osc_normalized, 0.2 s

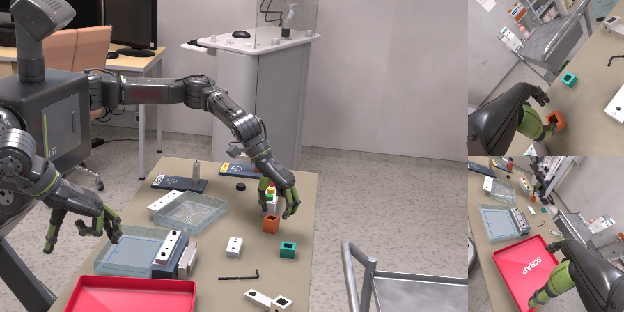R 389 -387 188, 0 1 -100, 71 70 1, 96, tips 15 -12 123, 24 105 124, 6 106 125, -10 40 66, -21 39 60. L 630 131 64, 0 0 -100, -98 17 0, 44, tips 15 -19 124, 23 -78 125, 7 -78 125, -10 -40 66, -21 -39 59. Base. Camera 938 -1239 759, -28 89 -37, 95 32 5

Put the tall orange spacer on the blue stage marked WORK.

[0.000, 0.000, 0.000, 0.000, 0.000, 0.000, -1.00, 0.000, 0.000, 0.000, 0.000, 0.000, 0.000, 0.000, 0.000, 0.000, 0.000, 0.000, 0.000, 0.000, 0.000, 0.000, 0.000, 0.000, 0.000, 0.000, 0.000, 0.000, -0.10, 0.000, 0.000, 0.000, 0.000, 0.000, 0.000, 0.000, 0.000, 0.000, 0.000, 0.000, 0.000, 0.000, 0.000, 0.000, 0.000, 0.000, 0.000]
